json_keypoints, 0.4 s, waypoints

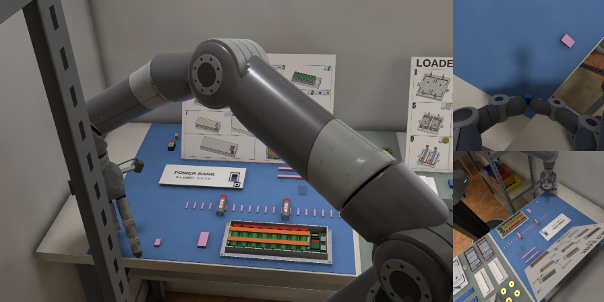R 742 159 46, -4 1 -100, -98 22 4, 3, tips 0 -15 158, 30 111 168, 0 11 160, -30 112 167. Base. Camera -150 449 860, 67 -47 -57, -60 -79 -5
{"arm": {"points": [746.1, 158.6, 165.5, 752.7, 157.0, 45.2, 730.7, 161.8, 46.0], "thumb": [0.0, -14.6, 158.4], "index": [30.3, 111.2, 167.7], "middle": [0.0, 11.2, 160.5], "ring": [-30.3, 111.8, 166.6]}, "base": [0.0, 0.0, 0.000]}

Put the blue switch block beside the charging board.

{"arm": {"points": [675.3, 82.8, 173.3, 674.9, 82.7, 52.9, 656.1, 89.4, 54.6], "thumb": [0.0, -11.8, 157.8], "index": [30.3, 111.2, 167.2], "middle": [0.0, 6.7, 159.0], "ring": [-30.3, 111.0, 167.1]}, "base": [-0.6, 0.0, 0.000]}
